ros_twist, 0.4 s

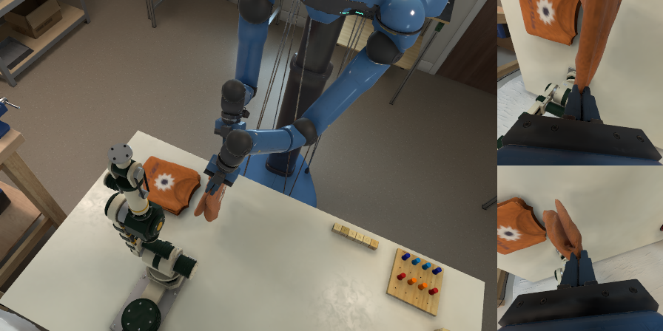R 444 -145 1066, 52 17 -83, 0 98 20, 7. L 596 -139 1078, 28 -25 -93, 0 97 -26, 7. Base. Camera 1107 86 2103, -53 -12 -84, -36 93 9

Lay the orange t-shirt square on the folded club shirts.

right_twist: {linear: {x: 0.000, y: 0.000, z: 0.000}, angular: {x: 0.00, y: 0.00, z: 0.00}}
right_gripper: {position: 0.004}
left_twist: {linear: {x: 0.000, y: 0.000, z: 0.000}, angular: {x: 0.00, y: 0.00, z: 0.00}}
left_gripper: {position: 0.005}
cmd_vel: {linear: {x: -0.014, y: -0.123}, angular: {z: 0.001}}
